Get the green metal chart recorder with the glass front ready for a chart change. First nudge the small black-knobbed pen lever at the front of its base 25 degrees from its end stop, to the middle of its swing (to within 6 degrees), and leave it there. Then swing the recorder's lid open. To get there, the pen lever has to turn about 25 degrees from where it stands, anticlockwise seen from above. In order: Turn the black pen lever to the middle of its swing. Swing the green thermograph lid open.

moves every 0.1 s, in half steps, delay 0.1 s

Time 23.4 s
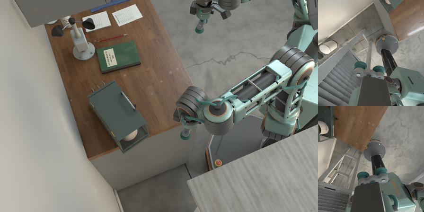C565 R535747451500600500538500593040e611699468 L519738344500600500537500593040e586691371

hold
L498502504
L485512513503500501500
L467526530507498503500
L446546549511498502500e475506503
L429566570514496503500e468508500
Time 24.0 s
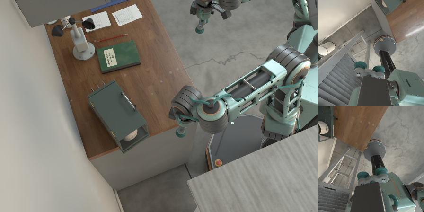C565 R536747451500600500538500593040e611699468 L514742349499600504537497593040e584692372

L416584587516494506500e456514506
L411602600517492508500e445518508
L413618610517490508500e442522511
L422632616514490510500e439528510
L436640619511490512500e439532513
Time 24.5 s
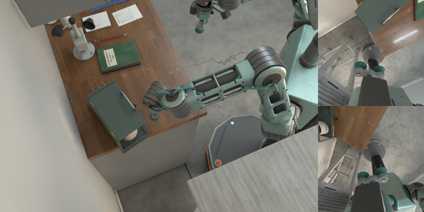C565 R535747451500600500538500593040e611699468 L491770375494598518531485594040e570696373

L453642615507490514500e439534513
L470640608504492517500e439536510
L487632598501494519500e442538508
L502616588496496519500e448538509
L514600577495500521500e451538507
